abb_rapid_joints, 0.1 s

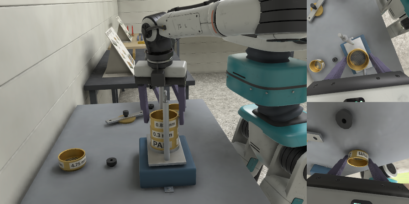R joints 75 82 -109 110 -58 60 -102, 277 -269 30, -22 60 -77, -94 -34 0, 79. L joints 100 38 -102 104 105 -77 128, 425 114 158, -8 -16 -98, -90 43 0, 89. Torso joints 361. Base. Camera 612 837 473, -20 -92 -34, -97 23 -4
T_ROB_R: MoveAbsJ [75.0,82.3,-108.7,110.1,-58.2,59.6,-102.3], vmax, fine, tool0;
T_ROB_R: g_MoveTo 79.0;
T_ROB_L: MoveAbsJ [100.1,38.2,-101.7,104.5,104.8,-76.5,128.1], vmax, fine, tool0;
T_ROB_L: g_MoveTo 89.0;
Set_torso [361.5];
Set_base [0.0,0.0,0.0];

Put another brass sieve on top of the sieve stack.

T_ROB_R: MoveAbsJ [76.0,83.4,-107.8,111.5,-58.4,60.9,-100.9], vmax, fine, tool0;
T_ROB_R: g_MoveTo 69.1;
T_ROB_L: MoveAbsJ [100.7,38.4,-101.2,104.6,105.3,-77.2,128.2], vmax, fine, tool0;
Set_base [-0.1,0.0,0.0];
